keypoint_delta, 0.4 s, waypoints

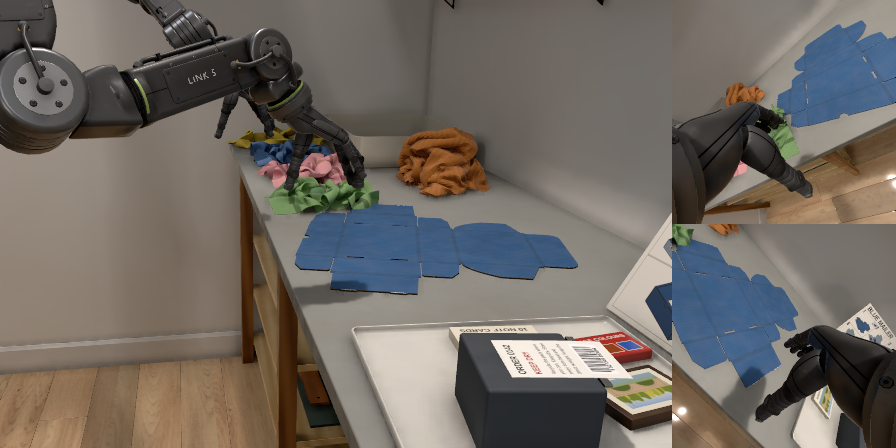R -14 224 972, 1 100 0, 93 0 37, 81, tips 13 -10 103, 18 89 104, 3 90 105, -11 90 102, -24 88 86. L -166 206 1284, 1 100 0, -93 1 -37, 81, tips 13 10 103, 18 -89 104, 3 -90 105, -11 -90 102, -24 -88 86. Base. Camera 390, 1 28 96, 100 -3 0

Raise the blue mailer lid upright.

R513507495497499502497501501 L514504496496498500496500500 B563452413
